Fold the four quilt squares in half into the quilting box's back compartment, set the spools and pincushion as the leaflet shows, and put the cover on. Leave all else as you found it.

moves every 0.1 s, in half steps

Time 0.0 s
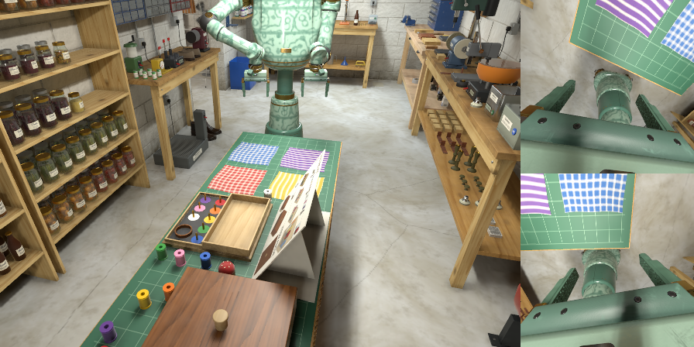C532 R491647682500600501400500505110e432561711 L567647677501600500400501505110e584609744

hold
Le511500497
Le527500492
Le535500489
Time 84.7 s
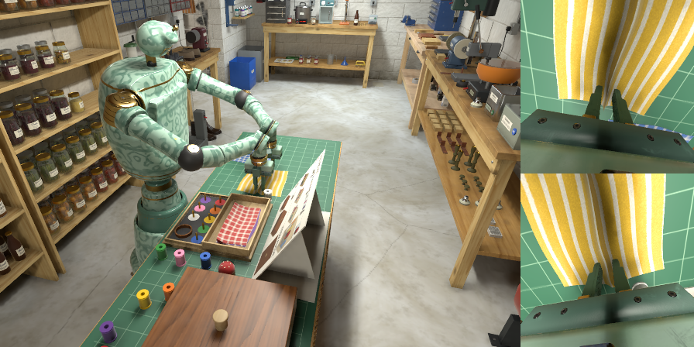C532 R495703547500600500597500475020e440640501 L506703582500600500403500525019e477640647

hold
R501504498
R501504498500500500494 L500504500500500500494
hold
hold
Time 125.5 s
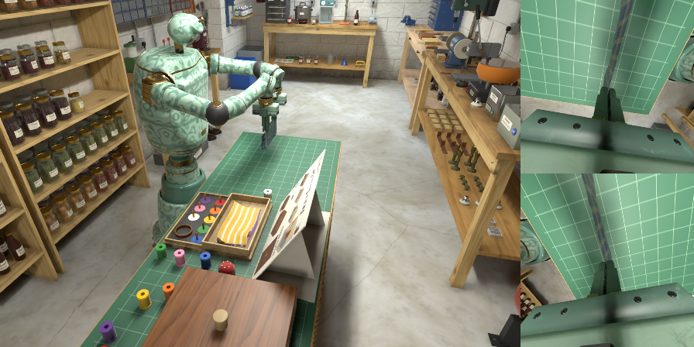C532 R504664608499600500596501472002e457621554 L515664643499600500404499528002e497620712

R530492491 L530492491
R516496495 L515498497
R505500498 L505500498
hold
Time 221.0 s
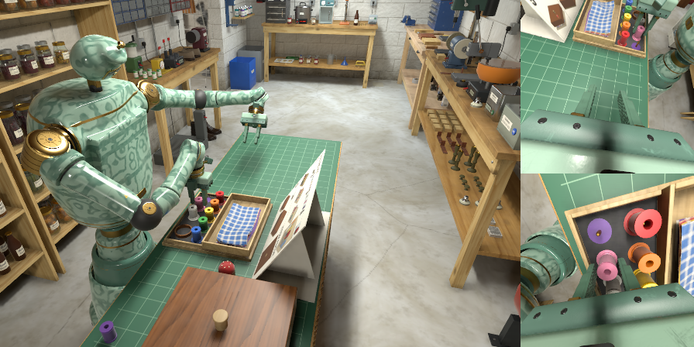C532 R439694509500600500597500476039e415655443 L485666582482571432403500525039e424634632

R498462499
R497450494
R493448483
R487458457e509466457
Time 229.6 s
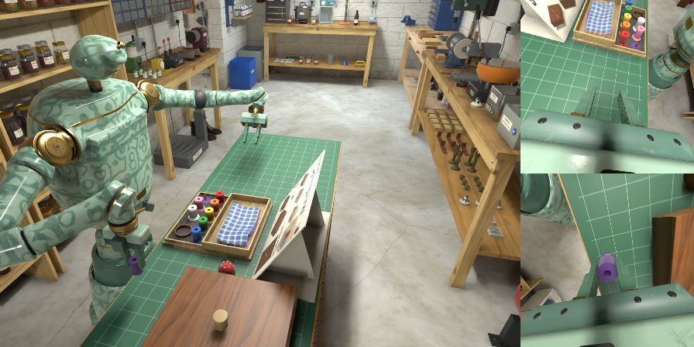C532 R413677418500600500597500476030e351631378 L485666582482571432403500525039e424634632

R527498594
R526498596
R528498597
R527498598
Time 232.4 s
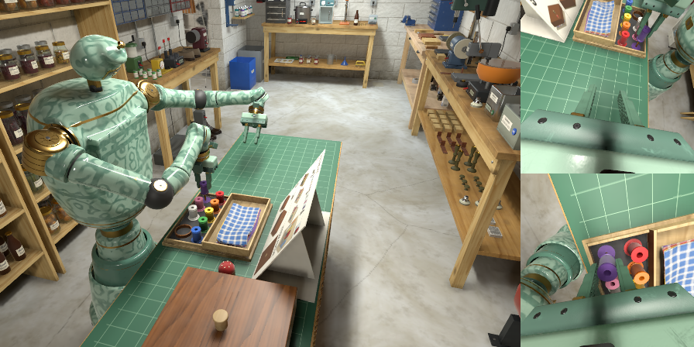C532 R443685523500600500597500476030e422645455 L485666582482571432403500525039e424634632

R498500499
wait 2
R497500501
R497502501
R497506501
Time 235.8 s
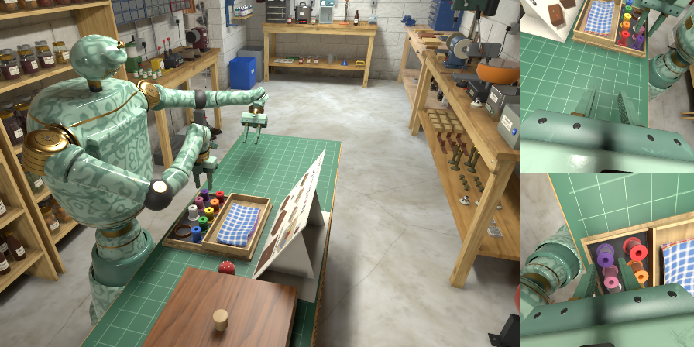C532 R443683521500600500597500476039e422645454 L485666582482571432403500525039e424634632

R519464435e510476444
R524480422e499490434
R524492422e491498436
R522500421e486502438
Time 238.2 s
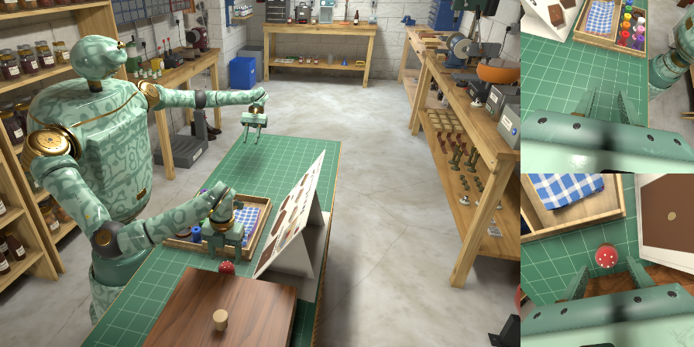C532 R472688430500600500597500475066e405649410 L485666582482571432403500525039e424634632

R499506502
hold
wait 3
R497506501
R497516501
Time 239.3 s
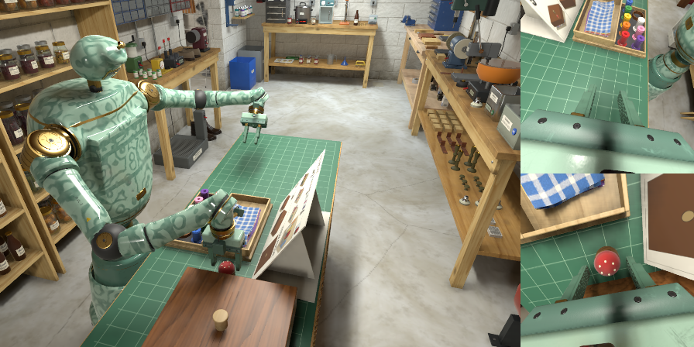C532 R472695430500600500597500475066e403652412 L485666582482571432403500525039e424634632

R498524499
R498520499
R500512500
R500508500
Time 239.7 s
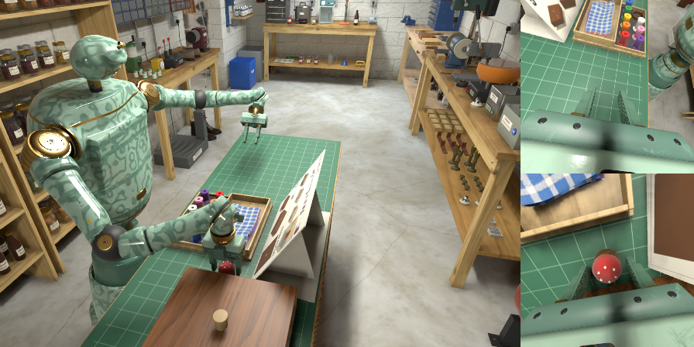C532 R472699430500600500597500475066e402654413 L485666582482571432403500525039e424634632

hold
hold
hold
R497498501500500500496
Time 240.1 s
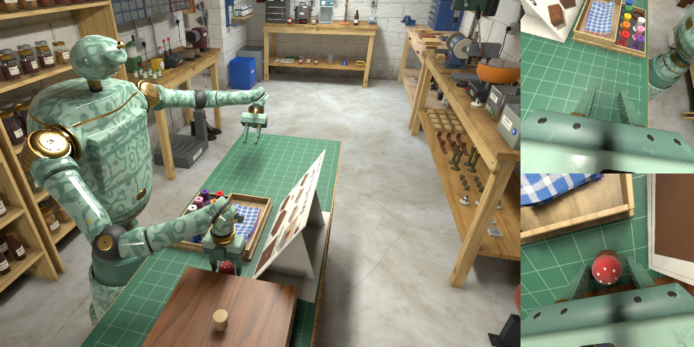C532 R472700430500600500597500475066e402654413 L485666582482571432403500525039e424634632

hold
R500500500500500500496
R500500500
R500498500500500500496
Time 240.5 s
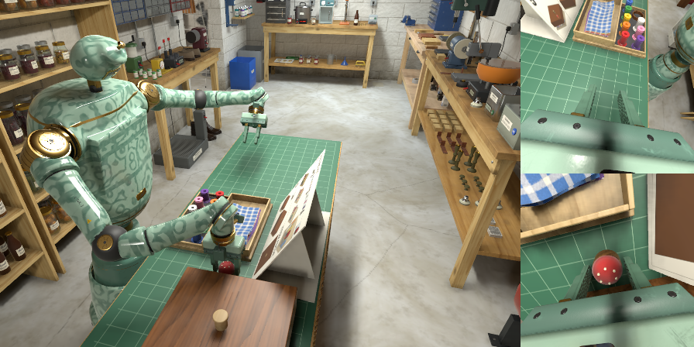C532 R472700430500600500597500475058e402654413 L485666582482571432403500525039e424634632

hold
R500500500500500500496
hold
R497498501500500500496
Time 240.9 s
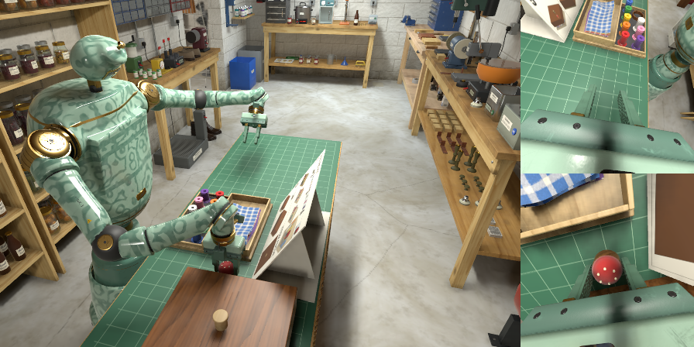C532 R472700430500600500597500475050e402654413 L485666582482571432403500525039e424634632

R498498499
hold
hold
R499498502500500500496
hold
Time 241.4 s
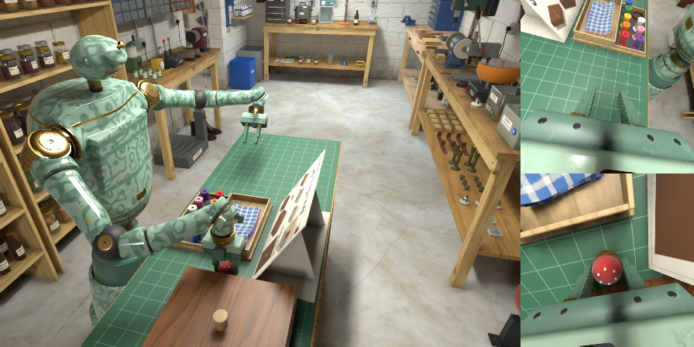C532 R472700430500600500597500475049e402654413 L485666582482571432403500525039e424634632

hold
hold
R500484500
R500468500
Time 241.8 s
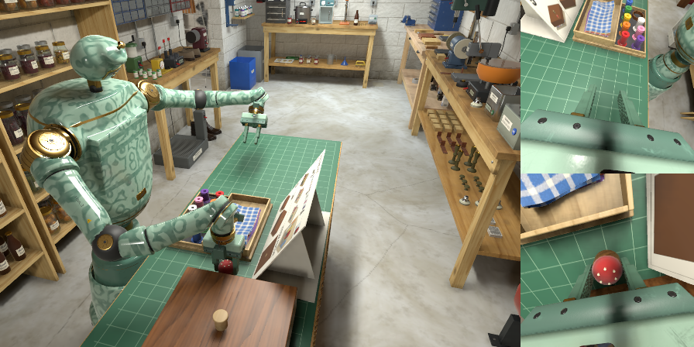C532 R472698430500600500597500475049e403654413 L485666582482571432403500525039e424634632

R498452499
R497444501e507480490
R493440505
R488440514
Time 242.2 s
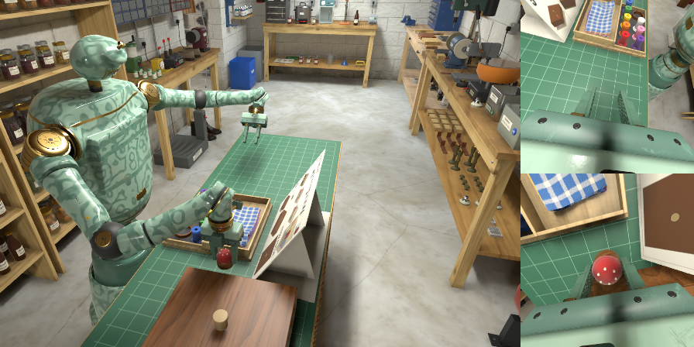C532 R471686431500600500597500475049e404650410 L485666582482571432403500525039e424634632

R473448529
R461460543
R453478550
R452492551
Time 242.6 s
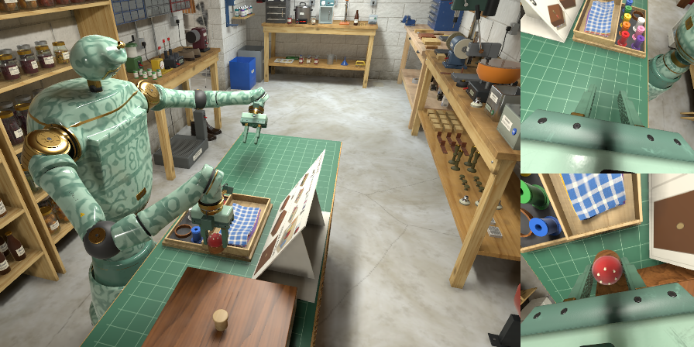C532 R463679439501600499597499475049e403645405 L485666582482571432403500525039e424634632

R451498553
R449500557
R448500558e496502498
R446500559e499504502
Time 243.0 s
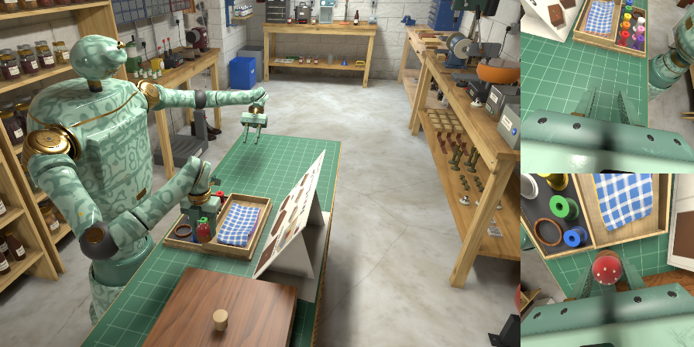C532 R453679451501600499597499475049e402644404 L485666582482571432403500525039e424634632

R446500559
R446500559
R448500558
R449498557
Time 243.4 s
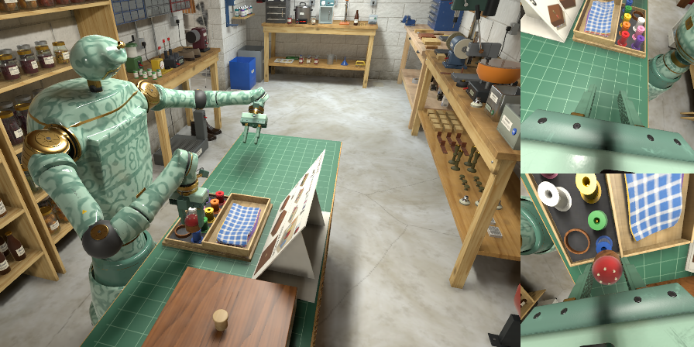C532 R442679463500600499597500475049e403643404 L485666582482571432403500525039e424634632

R452498556e515500515
R455502551
R460516545
R467528537
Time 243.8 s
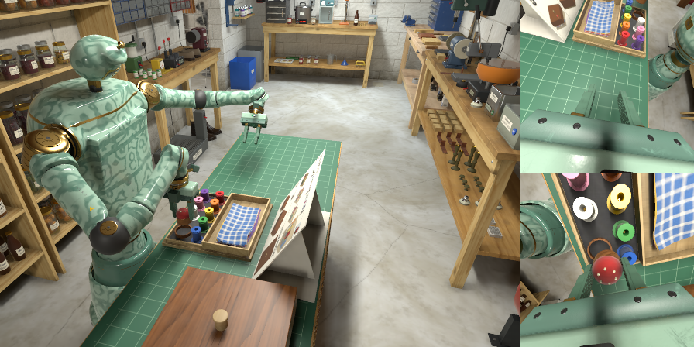C532 R433681473500600500597500475049e406644408 L485666582482571432403500525039e424634632

R479534523
R491532509
R497528501
R500524500e483526507
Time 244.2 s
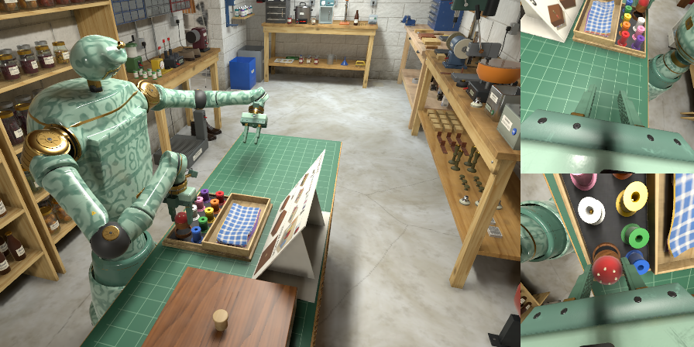C532 R431688475500600500597500475049e404649410 L485666582482571432403500525039e424634632

R500518500e486524506
R500514500
R500510500
R500508500
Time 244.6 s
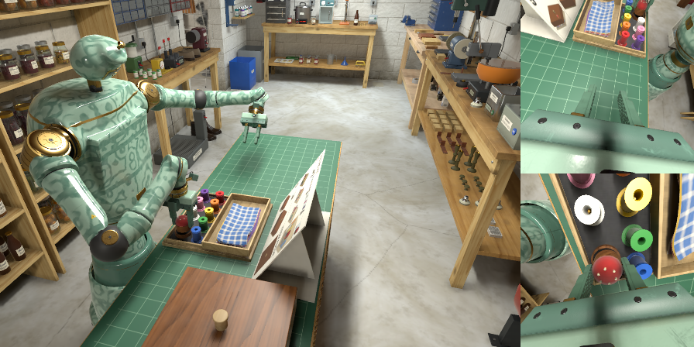C532 R431691475500600500597500475049e402653411 L485666582482571432403500525039e424634632

R498504499
hold
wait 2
R497500501
R496500500
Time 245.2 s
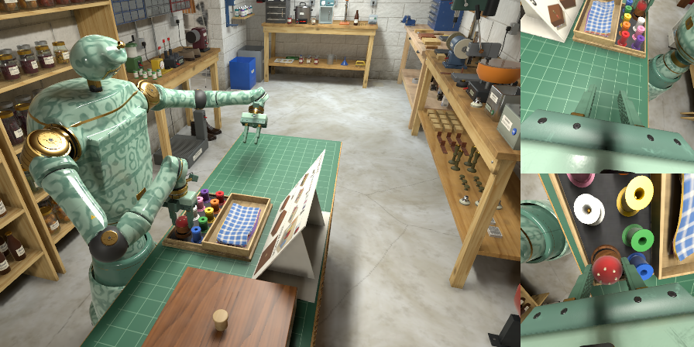C532 R431691475500600500597500475049e401654411 L485666582482571432403500525039e424634632

R496502500
hold
R498502499
hold
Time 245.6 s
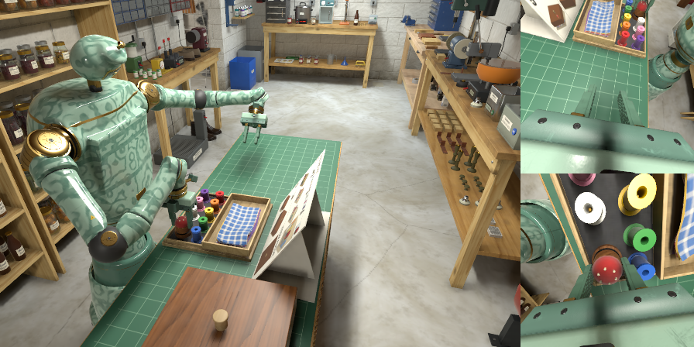C532 R430692475500600500597500475049e401654411 L485666582482571432403500525039e424634632

hold
hold
R499500502
R499502502
R499504502
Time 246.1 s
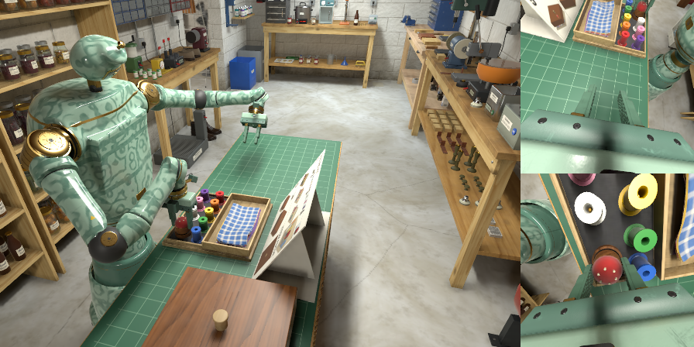C532 R430692475500600500597500475049e401654411 L485666582482571432403500525039e424634632

R500504500
R500504500
R498506499
R498506499
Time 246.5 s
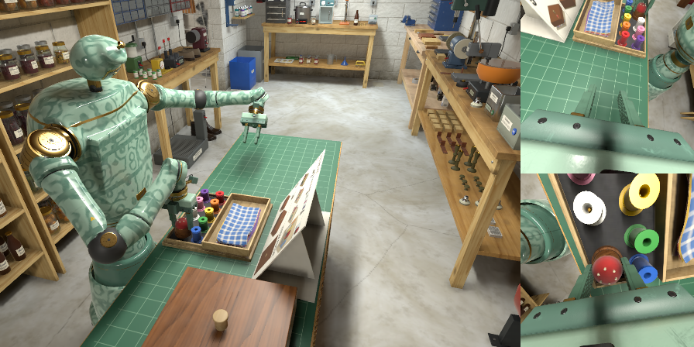C532 R430694475500600500597500475049e400655411 L485666582482571432403500525039e424634632

R500506500
R500506500
R500506500
R498506499
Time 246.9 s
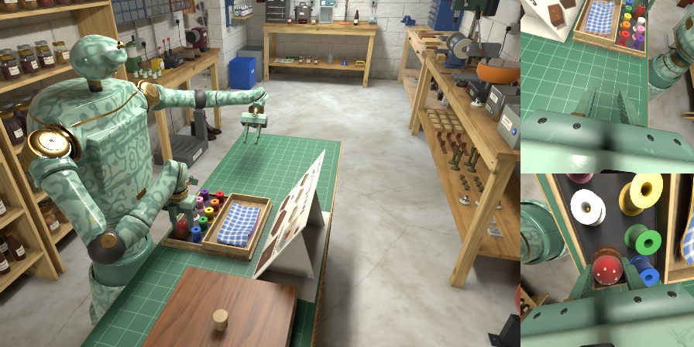C532 R431695475500600500597500475049e399656412 L485666582482571432403500525039e424634632

R498506499
hold
hold
R499502502500500500510
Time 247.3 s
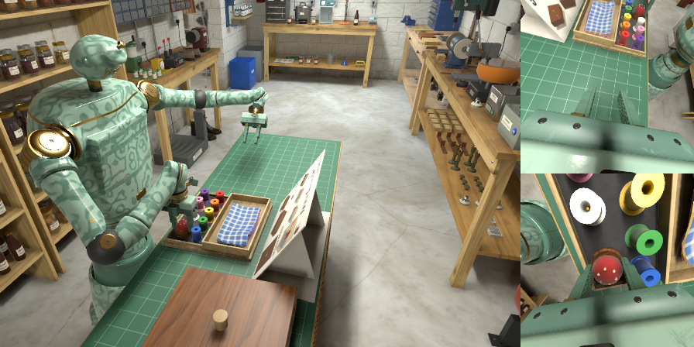C532 R430696475500600500597500475050e399657412 L485666582482571432403500525039e424634632

R499502502500500500508
hold
hold
R498496499
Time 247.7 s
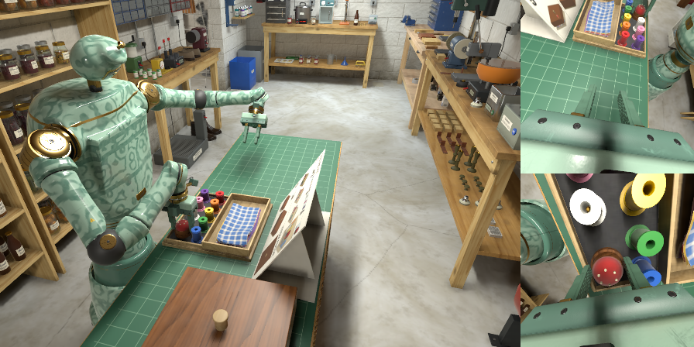C532 R430696475500600500597500475057e399657412 L485666582482571432403500525039e424634632

R498486499
R500474500
R500460500
R501450498e525462491
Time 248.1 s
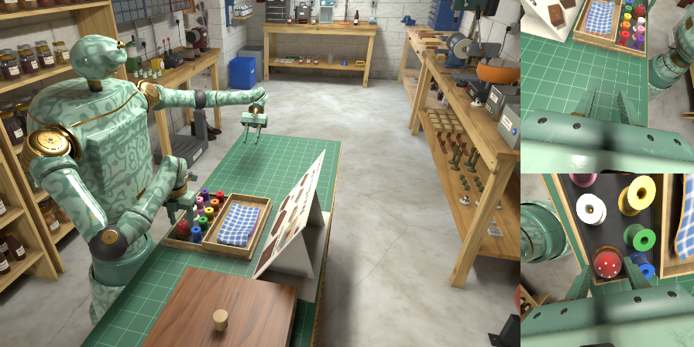C532 R430690475500600500597500475057e402653411 L485666582482571432403500525039e424634632

R503440495e526454489
R507436490
R515436481
R521440473
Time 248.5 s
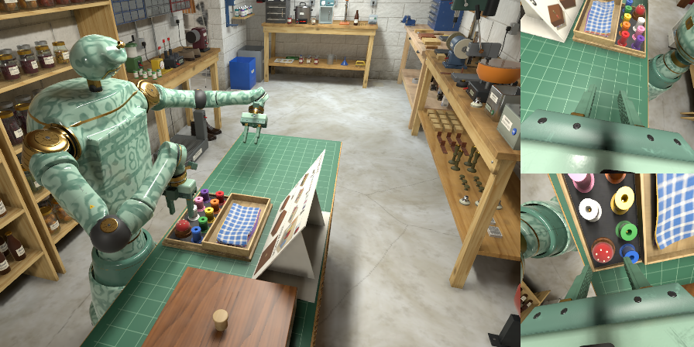C532 R433677472500600500597500475057e407642408 L485666582482571432403500525039e424634632

R526446469
R528452465
R531460460e496474482
R533466456
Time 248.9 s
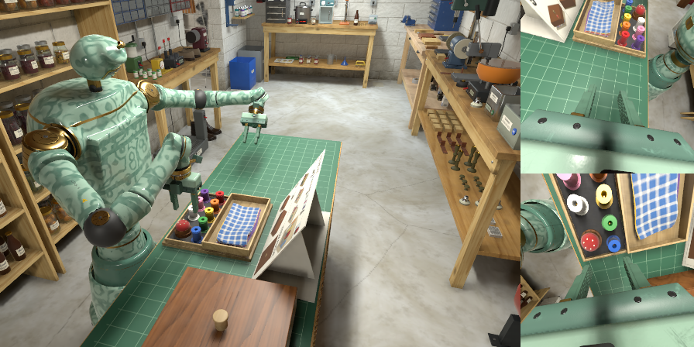C532 R439667464500600500597500475057e408633403 L485666582482571432403500525039e424634632

R530474457
R528480461
R521486468e492482485
R515492476e493484487
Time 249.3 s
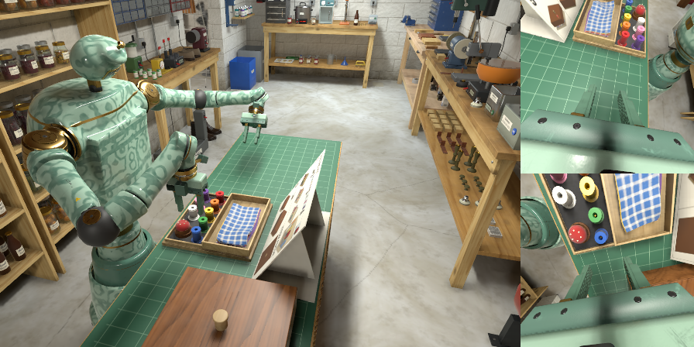C532 R445664457500600500597500475057e406630400 L485666582482571432403500525039e424634632

R508496486e497492494
Re499496497
R500500500
hold
B500499500
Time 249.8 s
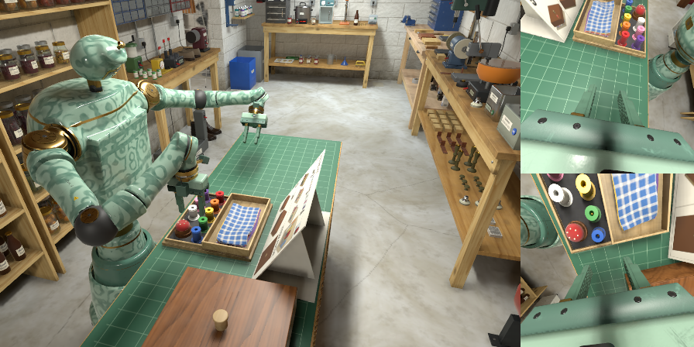C532 R446664456500600500597500475057e405629399 L485666582482571432403500525039e424634632

B500491500
B501478501
B502462502
B503451503
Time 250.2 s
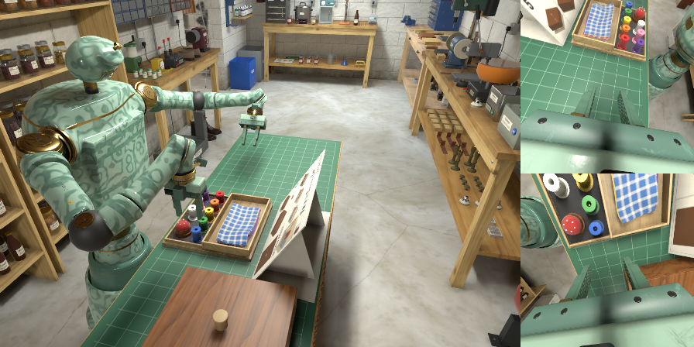C532 R444664449500600499597500476057e404629391 L484666575483571431403500525039e422634624

B503446503
B503449502
B502456502
B501468502
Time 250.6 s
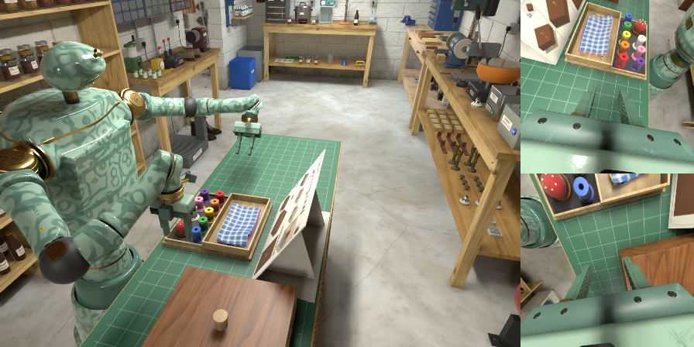C532 R440664427500600500597500476057e401629371 L479666554483571432403500524039e417634604

B501484501
hold
hold
hold
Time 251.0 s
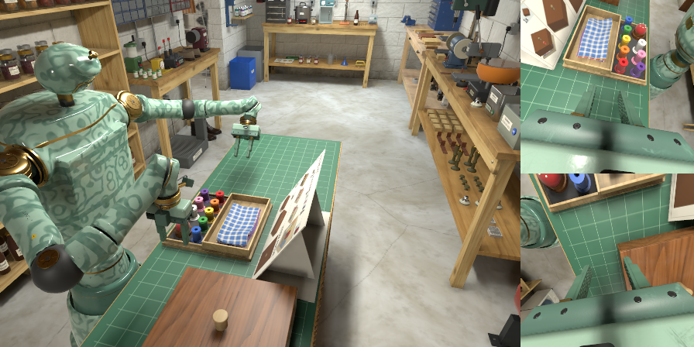C532 R440664424500600500597500476057e400629367 L478666551483571431403500524039e416634600

hold
hold
hold
hold
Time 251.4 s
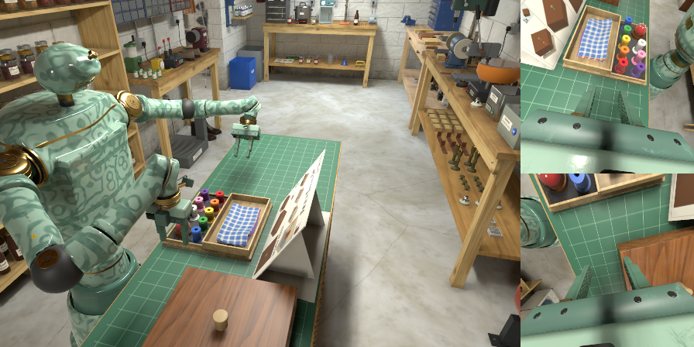C532 R439664424500600500597500476057e400629367 L478666551483571432403500524039e416634600

hold
hold
R508498486
R519496474
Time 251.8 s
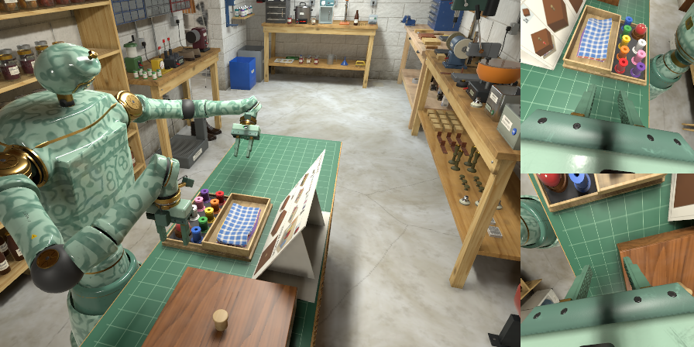C532 R440664423500600500597500476057e400629367 L478666551483571432403500524039e416634600

R527496458
R535496448
R539496439
R543496437
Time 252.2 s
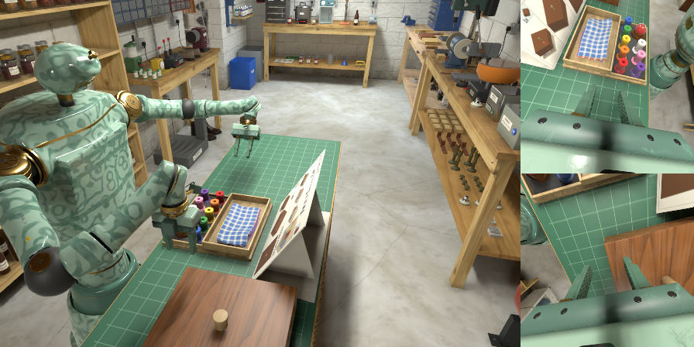C532 R447663413499600500597501476057e398629365 L478666551483571432403500524039e416634600

R544496435
R544496435
R543498437
R542498439
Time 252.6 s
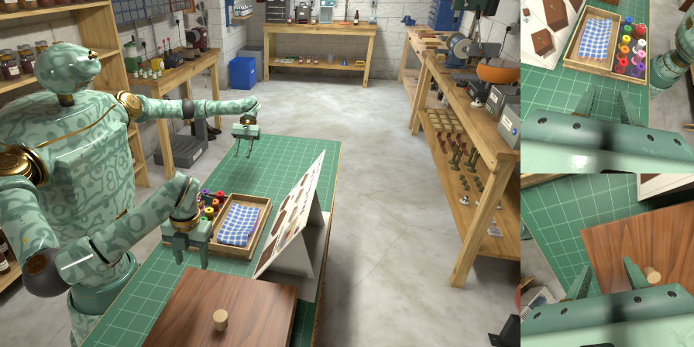C532 R457663400499600500597501476057e398629365 L478666551483571432403500524039e416634600

R543498441
R543498441
R542498443
R540498442
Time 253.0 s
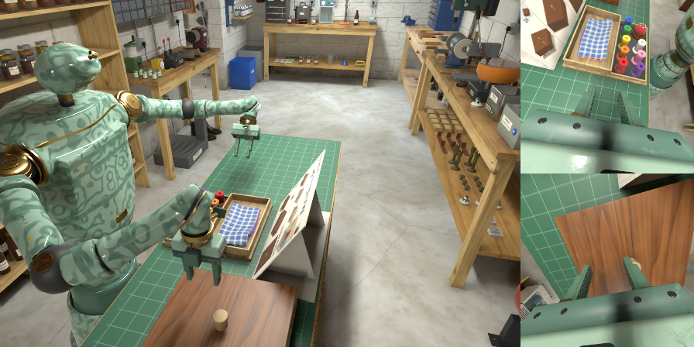C532 R466662387499600500597501476057e400629367 L478666551483571432403500524039e416634600

R542498443499498497500
R540502447
R534512457
R524524468
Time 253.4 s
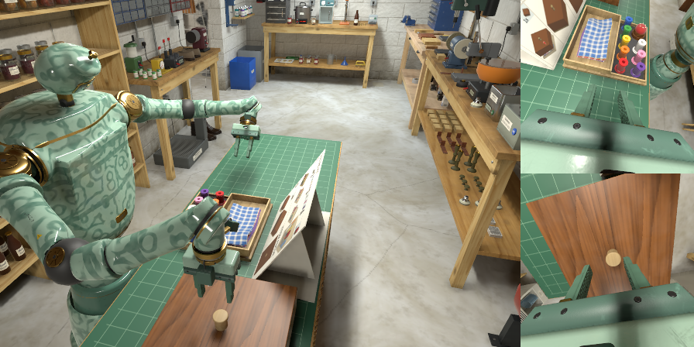C532 R474664376499600501597501477057e405628372 L478666551483571432403500524039e416634600

R514530482
R505528496
R500516500
hold
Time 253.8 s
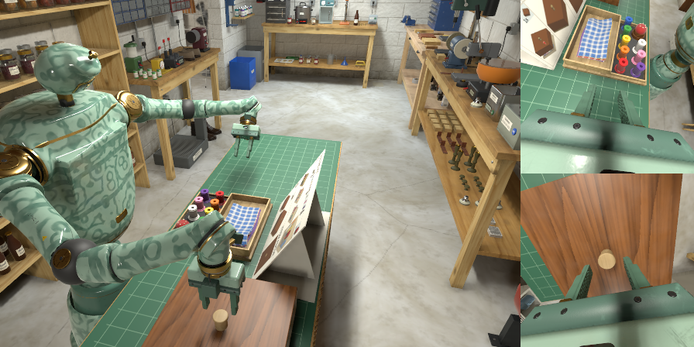C532 R476669374500600500597500477057e405631374 L478666551483571432403500524039e416634600

hold
hold
R499500502
hold
hold
R499498502
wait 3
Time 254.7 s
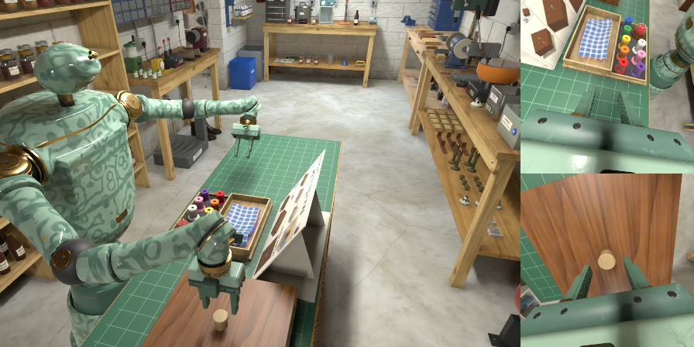C532 R476669374500600500597500477057e405631374 L478666551483571432403500524039e416634600

R498508499
R497518496
R497528496
R496530498
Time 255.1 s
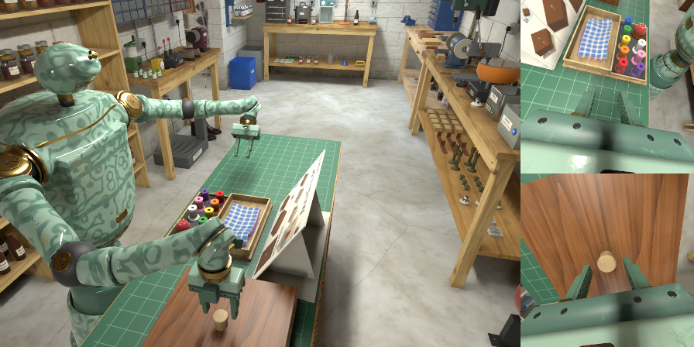C532 R475674374500600500597500477057e405633374 L478666551483571432403500524039e416634600

R498532499
R500532500
R500528500
R500520500
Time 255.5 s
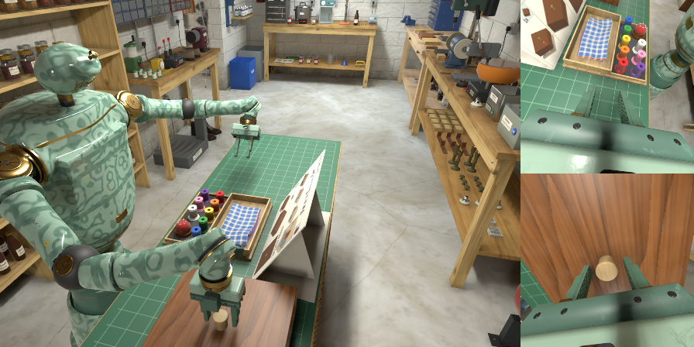C532 R475680374500600500597500477057e404636375 L478666551483571432403500524039e416634600

R497514501
R497510501
hold
hold
R500498500
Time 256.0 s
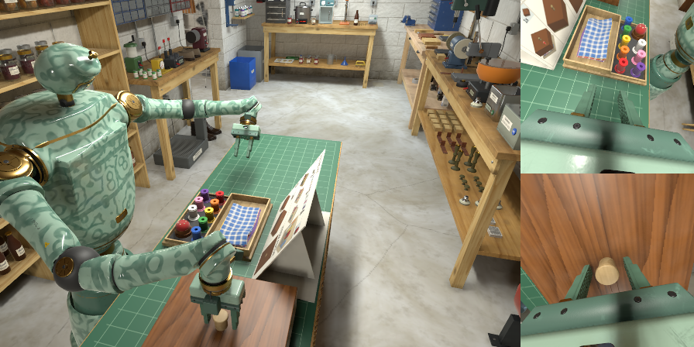C532 R475682374500600500597500477057e404637375 L478666551483571432403500524039e416634600

R500498500500500500460
R500498500500500500460
R500498500500500500460
R500498500500500500490
R500498500500500500490
R500498500500500500490
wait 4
R498496499
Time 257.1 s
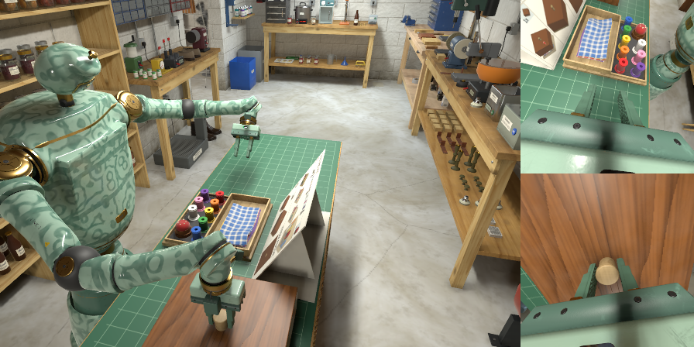C532 R475682374500600500597500477035e404637375 L478666551483571432403500524039e416634600

R498492499
R500486500
R499480502
R499476502
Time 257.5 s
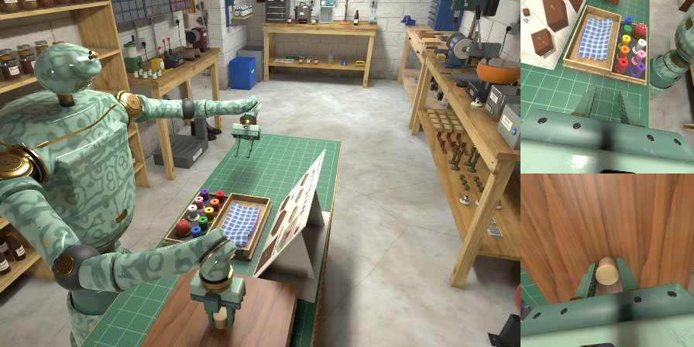C532 R475679374500600500597500477035e404636375 L478666551483571432403500524039e416634600

R498468499
R497462501
R495460502
R492460502
